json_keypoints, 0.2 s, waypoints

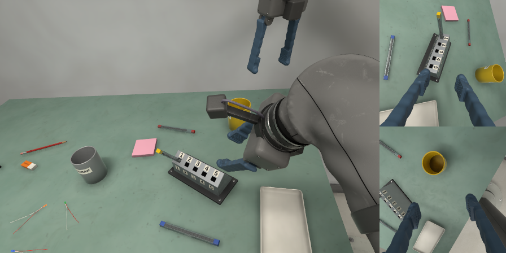R 506 -109 262, 13 -1 -99, -75 -66 -10, 83. L 556 159 203, 51 -39 -77, -17 -92 35, 46. Camera 491 464 533, 33 -70 -63, -94 -31 -15
{"right": {"points": [490.1, -107.6, 380.6, 544.8, -74.6, 266.6, 467.6, -142.7, 256.7]}, "left": {"points": [495.5, 205.7, 295.9, 550.4, 128.7, 214.9, 561.8, 189.9, 191.7]}}

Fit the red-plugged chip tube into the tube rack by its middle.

{"right": {"points": [534.9, -103.8, 365.1, 594.4, -97.3, 255.5, 528.9, -113.1, 240.7]}, "left": {"points": [453.8, 196.4, 340.2, 490.4, 132.4, 239.8, 498.6, 196.4, 224.0]}}
